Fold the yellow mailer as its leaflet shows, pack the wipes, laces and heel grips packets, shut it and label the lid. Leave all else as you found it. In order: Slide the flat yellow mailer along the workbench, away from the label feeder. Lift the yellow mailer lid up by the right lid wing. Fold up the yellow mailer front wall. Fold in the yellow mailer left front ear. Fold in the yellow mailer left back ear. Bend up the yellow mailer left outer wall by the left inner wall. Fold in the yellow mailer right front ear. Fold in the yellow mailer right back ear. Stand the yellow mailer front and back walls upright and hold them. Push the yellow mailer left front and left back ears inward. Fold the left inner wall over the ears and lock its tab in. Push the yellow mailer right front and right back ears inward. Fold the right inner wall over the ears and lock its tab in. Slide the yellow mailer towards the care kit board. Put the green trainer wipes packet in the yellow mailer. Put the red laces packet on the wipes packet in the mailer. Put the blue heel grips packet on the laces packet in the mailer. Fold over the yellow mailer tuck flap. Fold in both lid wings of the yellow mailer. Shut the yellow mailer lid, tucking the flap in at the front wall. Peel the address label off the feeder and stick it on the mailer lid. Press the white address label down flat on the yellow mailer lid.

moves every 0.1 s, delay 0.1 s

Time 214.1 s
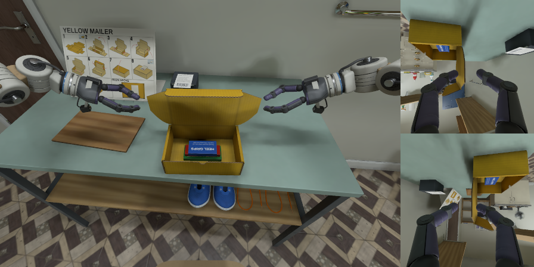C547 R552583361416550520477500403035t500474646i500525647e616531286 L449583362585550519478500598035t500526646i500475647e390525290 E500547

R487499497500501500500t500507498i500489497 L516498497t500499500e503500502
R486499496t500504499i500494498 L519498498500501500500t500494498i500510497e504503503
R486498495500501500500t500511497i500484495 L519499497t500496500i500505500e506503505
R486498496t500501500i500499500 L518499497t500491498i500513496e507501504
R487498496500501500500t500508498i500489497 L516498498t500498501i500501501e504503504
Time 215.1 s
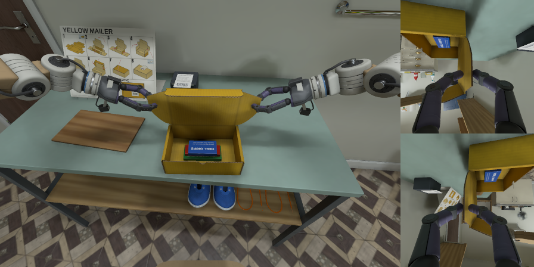C547 R541583359416550521475500403008t500485644i500509644e615531287 L463582361585550517480500598018t500519645i500484646e393525292 E500547

R500498498t500504500i500497501 Lt500496500i500505500
Rt500505500i500496500 Li500505500
Rt500505500i500495500 Lt500496500i500505500
Rt500505500i500495500 Lt500496500i500505500
Rt500505500i500495500 Lt500496500i500505500
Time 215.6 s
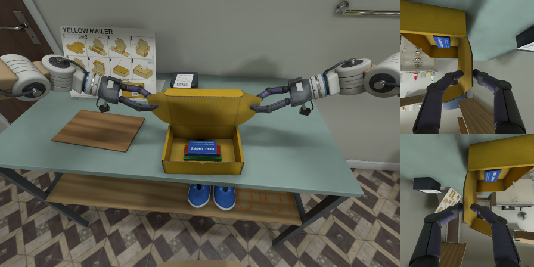C547 R541583359416550521475500403011t500486646i500513647e615531287 L463583361585550517480500598013t500516646i500486647e393525292 E500547

Rt500505500i500495500 Lt500496500i500505500
Rt500505500i500495500 Lt500496500i500505500
Rt500499500i500495500 Lt500496500i500505500
Rt500506497i500490495 Lt500496500i500505500
Rt500518490i500473484 Lt500495498i500508496
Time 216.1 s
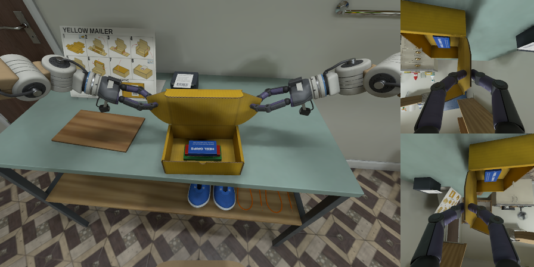C547 R541583359416550521475500403001t500491646i500508647e615531287 L463583361585550517480500598002t500510646i500492647e393525292 E500547

Rt500530481i500462470 Lt500483491i500525485
Rt500531479i500460468 Lt500473482i500539470
R500499498500502500500i500460468 L500498498500499500500t500470479i500541466
R499499492500508500500t500530480 L500499492500492500500t500470480i500541467
R498499485500515500500 L501499485500484500500t500471481e477493484
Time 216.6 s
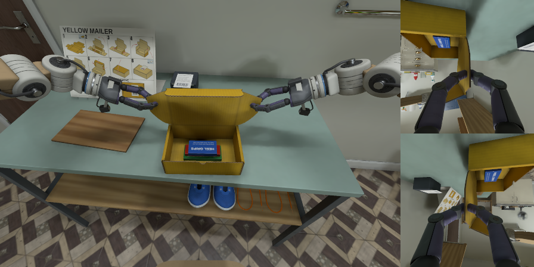C547 R541583359416550522474500403000t500493645i500505645e615531286 L463583361585550518480500598000t500508645i500495645e393525291 E500547

R496499482501519500500 L503499482500481500500e473498480
R494500483501520500500 L505499483500481500500e477505483
R492500485500519500500 L507499485500481500500e483507487
R490500487500519501500 L508499486500481500500e491507493
R488500488500519501500e498499502 L511499488500481500500e498504499
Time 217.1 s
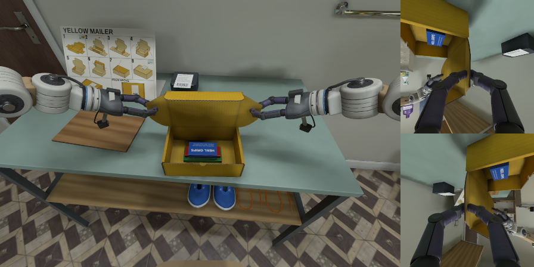C547 R540583353428550548445500417000t500493645i500505645e625532277 L465583354574550544449500586000t500508645i500495645e380524282 E500547

R485500489500518500500 L514499489500481500500e506500506
R483500491500518500500 L516499490500482500500e514496512
R483500492499518500500 L517500491500482499500
R481500494499519500500 L520500493500481499500
R478501494500518500500 L521501493500482499500
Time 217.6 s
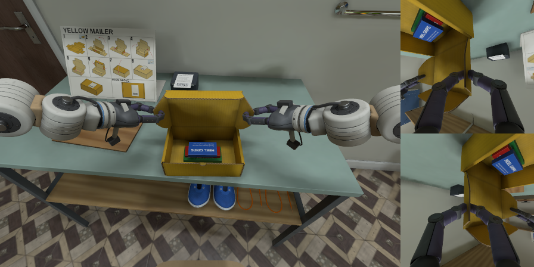C547 R534583348449550570419500441000t500493644i500506645e622530281 L469583350554550567423500563000t500507644i500495646e383523285 E500547

R483505491503510501500 L516504490502489499500
R490509486505503502500t500527482i500458466 L509509486504497498500t500473483i500543465
R494513483505500503500 L506512483505501497500
R493514483505498503500 L505514483505501496500
R493514485506497503500 L505514485506502495500
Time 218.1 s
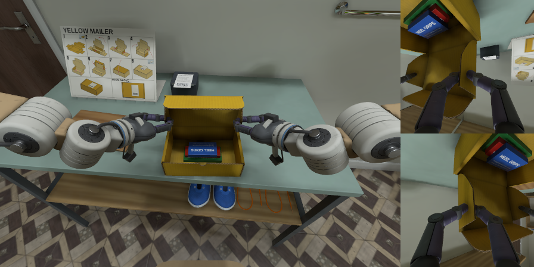C547 R529586343461544581410500457000t500495643i500507647e614535288 L474586344543545578413499549000t500506643i500493647e390527291 E500547

R495514488508497504500t500526484i500457465 L505514488507502495500
R497514490509498505500t500528483e496565483 L503514490509502495500e498563489
R499517490512499505500e490564481 L501517490511502494500t500474484i500544463e504566487
R500519491515500506500e486554481 L500519491513501492500t500473483i500544464e509561484
R501519491517500507500 L500519491515501491500e510556479
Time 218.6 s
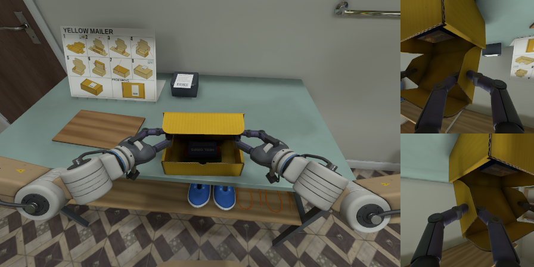C547 R529593337457531585410499456000t500495643i500507647e615564280 L474593338547531583413500549000t500506643i500493647e387555286 E500547

R500517492515500506500 L500517492514500493500e509545479
R499510495509500503500 L500510495509500496500
R499503498
L501501498
hold
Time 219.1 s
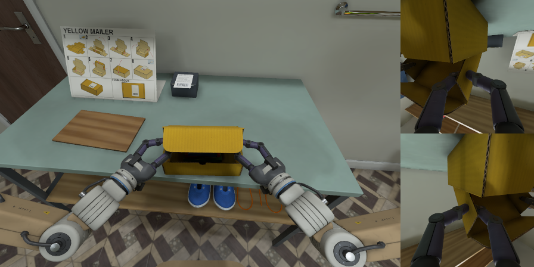C547 R529599334456511589410500456000t500496643i500508647e611578274 L474599336549511587413500549000t500504643i500493647e390573279 E500547

Lt500484491i500530481
Lt500497499i500506498
Lt500502500i500498500
Lt500504500i500497500
Lt500509501i500491499
